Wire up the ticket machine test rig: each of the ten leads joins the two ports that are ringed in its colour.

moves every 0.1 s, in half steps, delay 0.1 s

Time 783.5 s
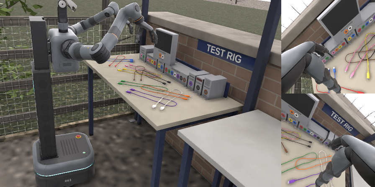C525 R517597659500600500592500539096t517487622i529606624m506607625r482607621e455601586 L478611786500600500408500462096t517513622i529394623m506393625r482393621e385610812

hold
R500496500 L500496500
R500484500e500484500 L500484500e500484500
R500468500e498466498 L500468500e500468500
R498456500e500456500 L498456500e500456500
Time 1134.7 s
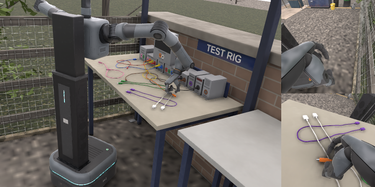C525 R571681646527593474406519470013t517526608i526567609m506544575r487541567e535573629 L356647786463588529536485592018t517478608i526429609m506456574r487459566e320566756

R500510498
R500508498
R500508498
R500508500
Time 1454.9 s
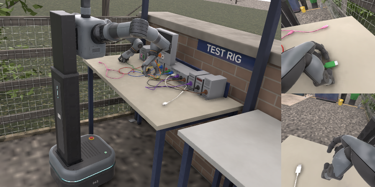C525 R531647633533588466412515454018t517523608i526571609m506544575r487540567e505566594 L475685821480590539576489564016t518476608i526432609m506456575r487460567e438601785

L500504500496500498500
L500500500500500500500
hold
hold
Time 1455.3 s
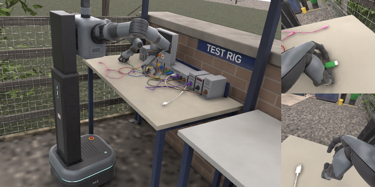C525 R531647633533588466412515454018t517523608i526571609m506544575r487540567e505566594 L475685821480591538576490564016t518476608i526432609m506456575r487460567e438601786

hold
Li500499501
hold
L500500500498500500500t500497500i500502501
L500502500t500495499i500505500
L500504500
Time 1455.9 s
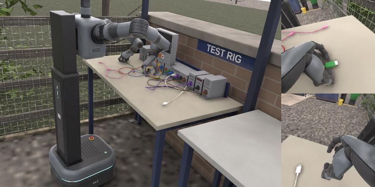C525 R531647633533588466412515454018t517523608i526571609m506544575r487540567e505566594 L475685821480591537576490564014t518475608i526432609m506456575r487460567e438601786

L500504500t500497500i500505500
L500506502500500498500i500505500
L500506502t500499500i500505500
L500508502t500498500i500504500
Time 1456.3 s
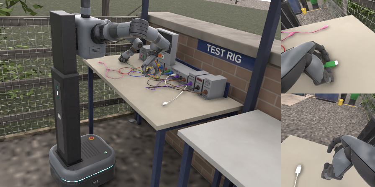C525 R531647632533588466412515454018t517523608i526571609m506544575r487540567e505566594 L475685821481591537576490564007t518471607i525439608m506456575r487460567e437601786

Lt500497500i500504500
Lt500498499i500502499
Lt501490496i499510495m500500498r500500498
Lt502482492i499516490m500500497r500500497
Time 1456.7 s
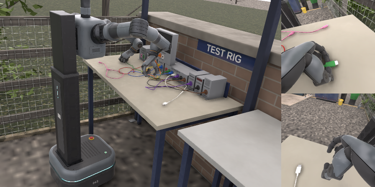C525 R531647632533588466412515454018t517523608i526571609m506544575r487540567e505566594 L475685821481591537576490564005t518470607i525442608m506456575r487460567e438601786

L500498500t502480491i498518489m500500497r500500497
L500490500m500500497r500500497
L500480502m500500497r500500497
L500474502t503486493i499515491m500500497r500500497
